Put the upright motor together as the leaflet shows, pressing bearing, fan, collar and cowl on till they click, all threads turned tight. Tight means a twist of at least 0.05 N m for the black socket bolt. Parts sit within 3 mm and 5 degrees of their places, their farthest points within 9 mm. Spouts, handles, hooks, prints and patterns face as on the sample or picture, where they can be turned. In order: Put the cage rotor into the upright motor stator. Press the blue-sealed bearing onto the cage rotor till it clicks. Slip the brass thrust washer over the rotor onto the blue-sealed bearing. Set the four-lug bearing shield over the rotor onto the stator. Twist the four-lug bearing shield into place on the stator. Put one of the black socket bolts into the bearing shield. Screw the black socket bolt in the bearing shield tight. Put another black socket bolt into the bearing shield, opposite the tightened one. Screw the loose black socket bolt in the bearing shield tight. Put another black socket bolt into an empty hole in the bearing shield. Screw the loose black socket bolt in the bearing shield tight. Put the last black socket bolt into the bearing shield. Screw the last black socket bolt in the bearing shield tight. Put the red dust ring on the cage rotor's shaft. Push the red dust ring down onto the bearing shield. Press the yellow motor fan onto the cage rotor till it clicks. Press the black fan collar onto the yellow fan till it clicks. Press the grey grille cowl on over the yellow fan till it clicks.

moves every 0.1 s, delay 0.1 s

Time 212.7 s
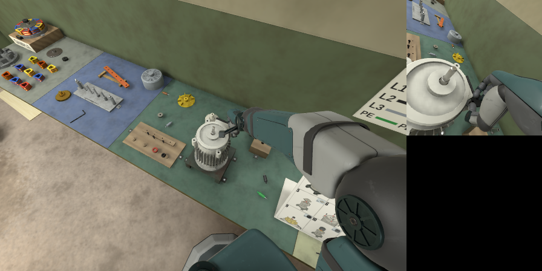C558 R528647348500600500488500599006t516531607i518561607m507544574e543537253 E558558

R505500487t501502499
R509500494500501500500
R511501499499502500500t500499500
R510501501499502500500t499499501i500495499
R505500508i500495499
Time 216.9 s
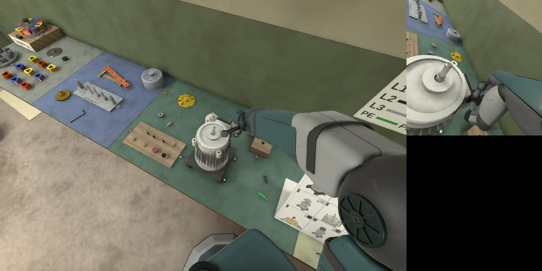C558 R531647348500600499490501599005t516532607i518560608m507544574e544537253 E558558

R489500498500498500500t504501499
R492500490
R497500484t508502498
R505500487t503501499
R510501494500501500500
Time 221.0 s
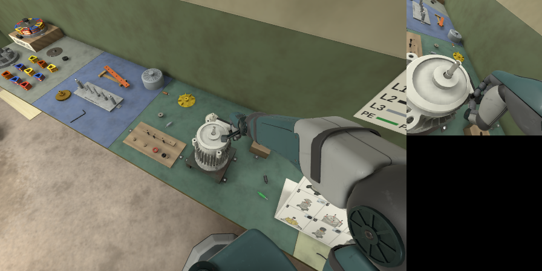C558 R531647344500600500489500599005t518533606i518563608m507544574e544535250 E558558

R500500515i500497499
R495500512i500499500
R493500504500499500500i500501501
R491499500500498500500t501502499
R490500499500498500500
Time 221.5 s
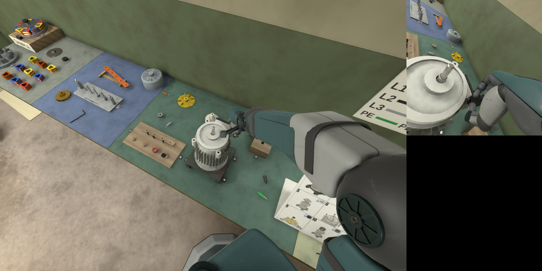C558 R529647348500600500489500599006t516531608i518561608m507544574e544537254 E558558

R494500492
R500500486t502503498
R505500488
R508500495500501500500t501500500
R510501499500502500500
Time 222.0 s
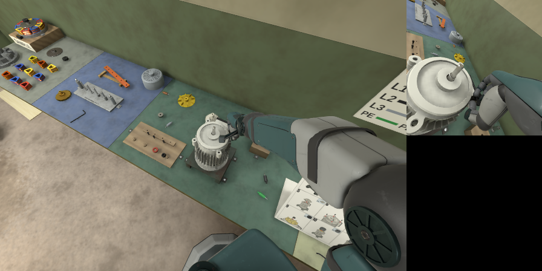C558 R529647344500600500488500599005t518534606i518564609m507544574e544535251 E558558

R510500501500502500500t499499500i500496498
R505500508t499499500i500496498
R500500515i500496498
R496501512i500499500
R493500504500499500500i500501501
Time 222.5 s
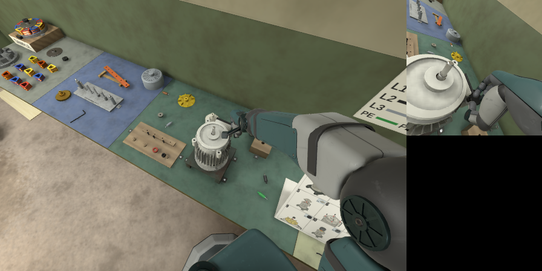C558 R531647348500600500490500599004t517532606i518560607m507544574e544536253 E558558

R490500500500498500500
R489500499500498500500t503501500
R493501492t505502500
R499502486
R505501488
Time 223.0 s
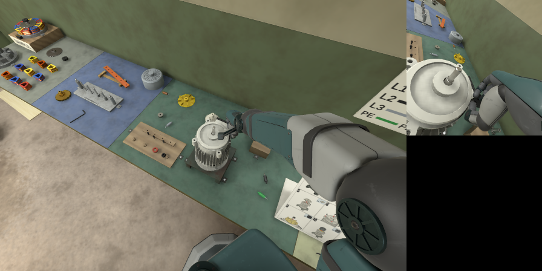C558 R528647345500600500487500599003t517534606i518561608m507544574e543536252 E558558

R509500494500501500500
R511501498500502500500t501499501
R511501500500502500500t499499500i500496498
R506500503i500496498
R501500507i500496499
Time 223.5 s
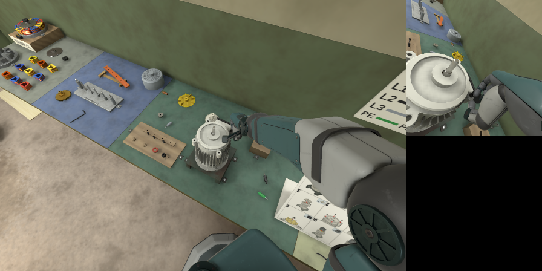C558 R531647344500600500490500599004t518533607i518562608m507544574e544535251 E558558

R499500507i500499500
hold
Ri500501500
hold
hold
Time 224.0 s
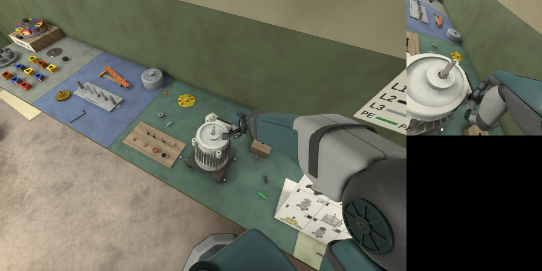C558 R531647346500600500490500599004t518533606i518561607m507544574e544536252 E558558

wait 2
R500500504
R499500508
R496500507
R493499502500499500500
R490499500500498500500
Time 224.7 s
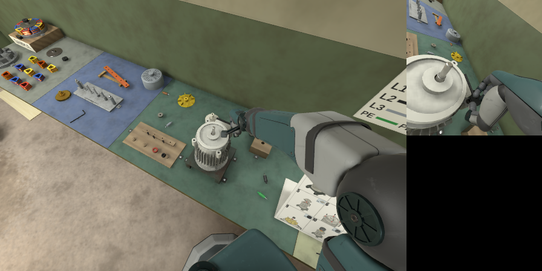C558 R530647348500600500490500599005t515532607i518561607m507544574e544537254 E558558

R489500498500498500500
R492500491t507501499
R497500485t508501498
R505500488500501500500t503501499
R510500494
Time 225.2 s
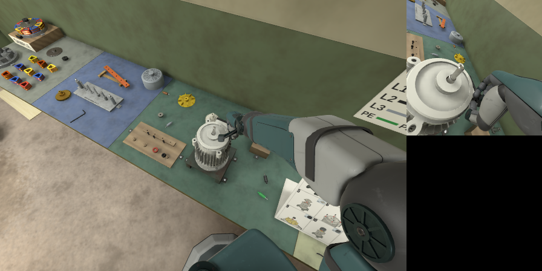C558 R528647344500600500488500599003t517534605i518562608m507544574e543536251 E558558

R512501498500502500500
R513502500500503500500t500499501i500496499
R508501508t499499501
R501500516i500496499
R495500513500499500500t499500500i500499500
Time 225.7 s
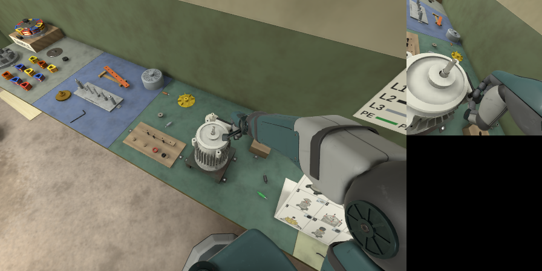C558 R531647347500600500490500600005t519533607i518561608m507544574e544536252 E558558

R492500504500498500500
R490499500500498500500i500501500
R490500499500498500500
R493500492t504503498
R499500485
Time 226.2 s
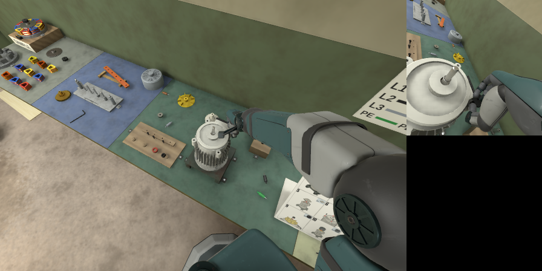C558 R528647347500600500487500599006t515531607i518561608m507544574e543537254 E558558

R505500487500501500500
R509500494500502500500
R511501499
R512501501499502500500t500499501i500496499
R507501508t499499501i500495499
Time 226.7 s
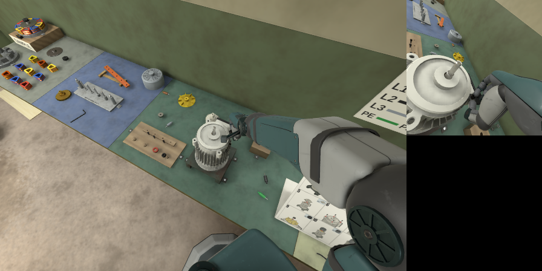C558 R531647344500600500489500599005t518534606i518564608m507544574e544535250 E558558

R500500515i500497499
R495500512i500499500
R493500504501499500500i500501500
R491499500501498500500
R490500498500498500500t504501499
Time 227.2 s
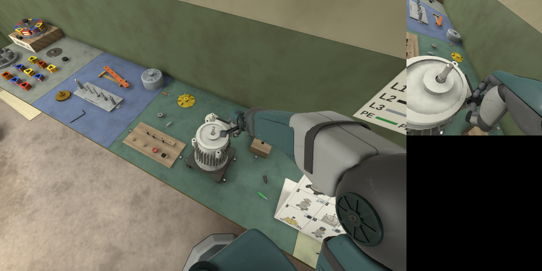C558 R529647348500600500489500599005t514532607i518561608m507544574e544537254 E558558

R492500491t506501499
R496500484500499500500t509501498
R504500487500500500500
R509500494500501500500t503500500
R511501498500502500500t502499501
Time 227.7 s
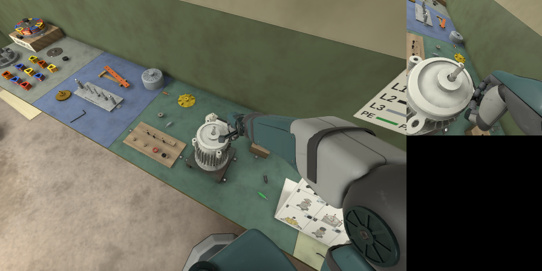C558 R528647344500600500488500599005t519534605i518564609m507544574e544535251 E558558

R512501500500502500500t499499501i500496499
R507501503t498499501i500495499
R502501507
R499500507i500499500
Ri500501500
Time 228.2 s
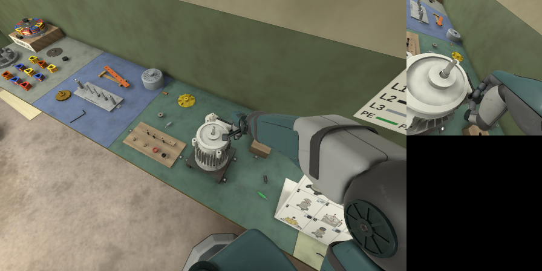C558 R531647346500600500490500599004t518532606i518560608m507544574e545536252 E558558

hold
hold
hold
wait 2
R496500500500495497500
R492500500501490494500
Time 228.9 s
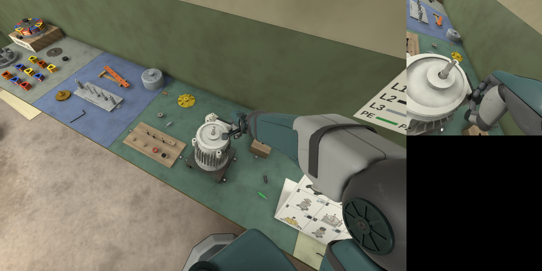C558 R531647346500600500490500599005t518533607i518561608m507544574e544536252 E558558

R493499500501488492500
R497499500502488492500
R499500500502488492500
R499500499503489492500
R499500499503489492500
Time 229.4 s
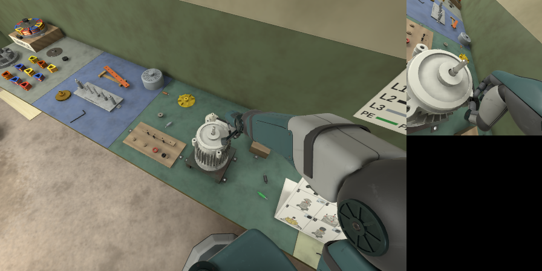C558 R529647346513599504470500595005t518533607i518561608m507544574e543536252 E558558

R499499500503489493500
R499500500502493495500
hold
hold
hold
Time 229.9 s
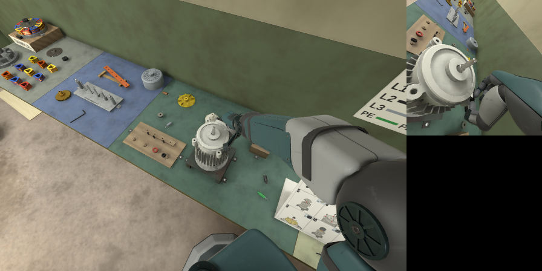C558 R529647347522597511456500590005t518533607i518561608m507544574e543536252 E558558

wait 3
Rt500505500i500495500
hold
Ri501495500
Rt500498500i500499500
Rt501501498i501497498m500500499
Rm500500498
Rt500503498i500496498
Rt500503498i500496498m500500498
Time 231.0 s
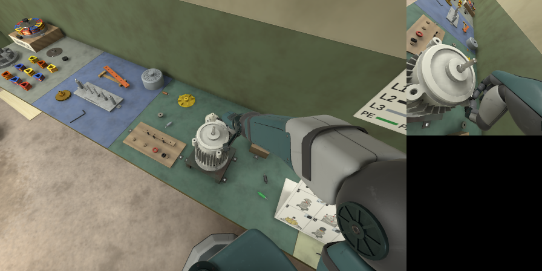C558 R529647347522597511456500590000t518536606i519556607m507544572e543536252 E558558

Rt500504498i501495498m500500498
Rt500505498
Ri501494497m500500498
Rt500506498i501493497
Rt500507497i501493496
Ri502492496
Rt501508496i502491495
hold
Rt501509495i501490494m500500499
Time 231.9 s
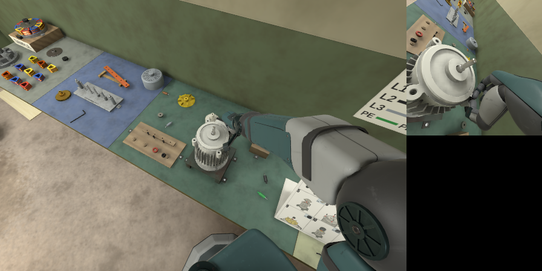C558 R529647347522597511456500590000t518536606i520556608m507544569e543536252 E558558

hold
Rt501511495i502489494m500500499
hold
Rt502512494i503488493m500500499
hold
R501501500499501501500t502513493i503487492
R501501500499504503500
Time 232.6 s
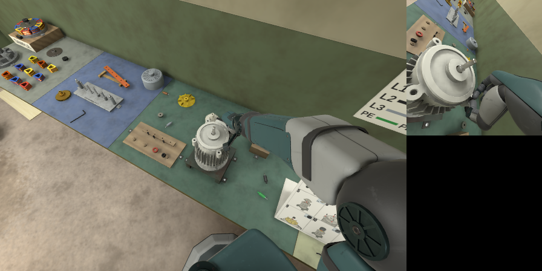C558 R529647347522597510456500590000t517536606i518556608m507544568e543536252 E558558

R501501500499505504500t502514492i503486491m500500499
R501501500498505504500
R501501500498506504500
R501501500498506504500t503515491i503485489m500500499
R501500500499506504500
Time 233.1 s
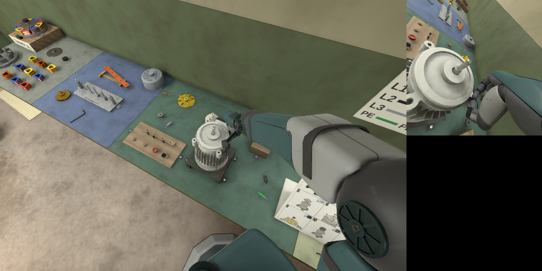C558 R529647346516599506465500594000t517537606i519556608m507544567e543536252 E558558

R501500499499506504500
R501500499499506504500t503517490i503483488m500500499
R501500500499506504500
R501501500499506504500
R501501500499505504500t504518489i504482487m500500499
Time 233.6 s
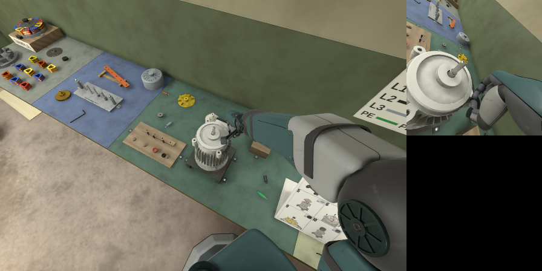C558 R529647346509600502476500597000t517537606i519556608m507544565e543536252 E558558

R501500500499505504500
R501500500499506504500t504519488i504481486
R501501500499506504500
R501501500499506504500
R501501500499506504500t505520487i505480485m500501499
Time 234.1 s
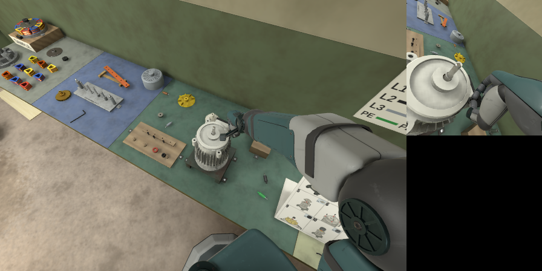C558 R529647346502600500486500599000t516537606i519555608m507544565e544536252 E558558

R501501500500505504500
R501501499500505504500t505521486i505480484
R501501499500506504500
R501501500499506504500
R500501500499506504500
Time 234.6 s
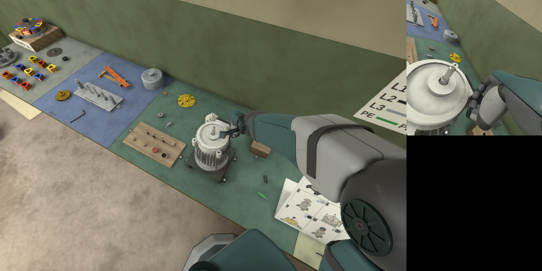C558 R529647346495600500496500600000t517537606i519555608m507545564e544536252 E558558

R500501499500506504500t504522485i505479483m500500499
R501501499500506504500
R501501499500506504500
R501501499500505504500
R500501499501505504500
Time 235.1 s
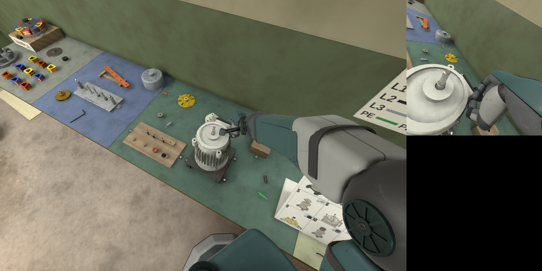C558 R529647346487599500507500600000t517537606i519555608m507545563e544536252 E558558

R500501499501506504500
R500501499500505504500
hold
R500501500
hold
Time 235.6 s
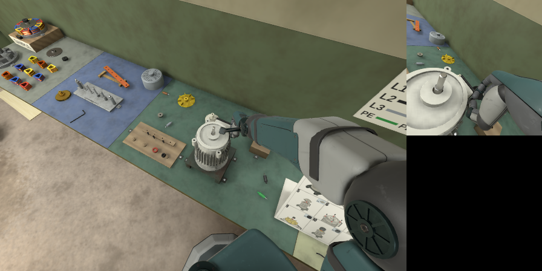C558 R529647346482598502514500599000t517537606i519556608m507545563e544536252 E558558

hold
Rt502512493i502488492
Rt499500500i500499500
Rt500498500i499502500
Rt500495501i499504500
Ri499505500
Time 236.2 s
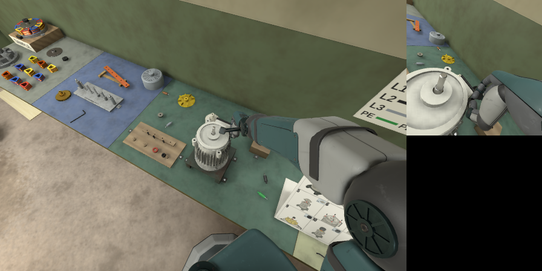C558 R529647346482598502514500599000t517536606i519556608m507545563e545536252 E558558

Rt500497500i499504500m500500501
Rt500499500m500499502
Rm500499503
Rm500499505
Rm499500506
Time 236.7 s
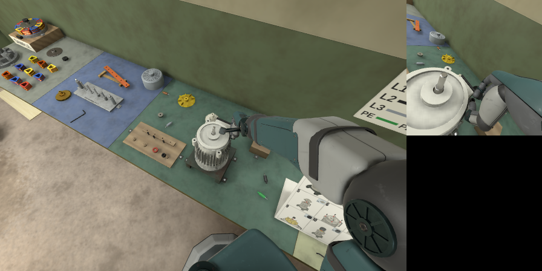C558 R529647346482598502514500599005t517532607i518561608m507544565e544536252 E558558

Rm499500506
Rt501500500
hold
Rm500500502
R500495500m500500502
R499486501
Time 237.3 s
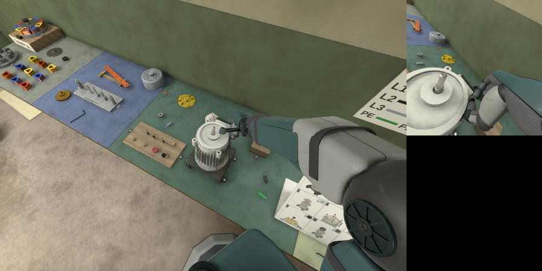C558 R529647346482598502514500599005t518532607i518561608m506544572e544536252 E558558

R494476505500498500500m500500501
R484469512500495499500
R472469519500492498500
R462474524500489497500
R455482524500488497500
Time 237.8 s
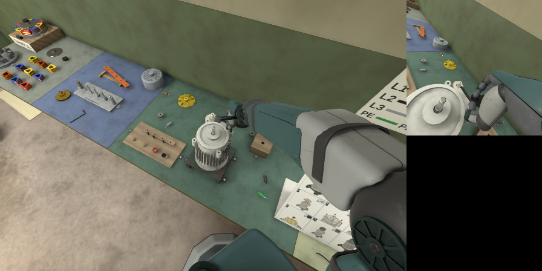C558 R522635351483599501507500600005t518532607i518561608m506543574e543534249 E558558

R451490522500487497500
R448497519501487497500
R447505515501487497500
R448514512501488497500
R451524508501488497500
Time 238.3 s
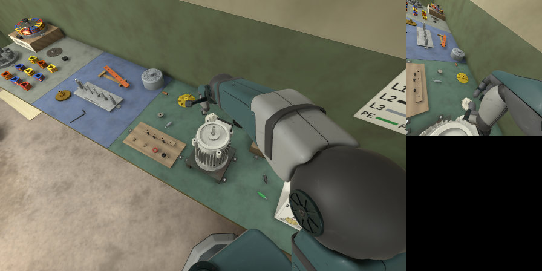C558 R497631362490600498484500599005t518532607i518561608m506543574e534542258 E558558

R455531505502489497500
R459537502502489497500
R462540500502490497500
R465543499502490497500
R467544499501491498500
